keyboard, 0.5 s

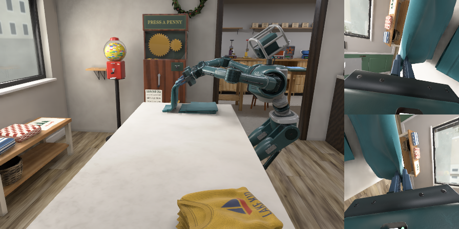R 62 291 2040, -84 53 -8, -54 -84 4, 7. L 42 292 1823, -82 53 20, 54 84 -4, 8. Base. Camera 1296, 0 27 96, 100 0 0

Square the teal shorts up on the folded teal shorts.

R> d7 f6 s1 x3 L> d6 f6 x1
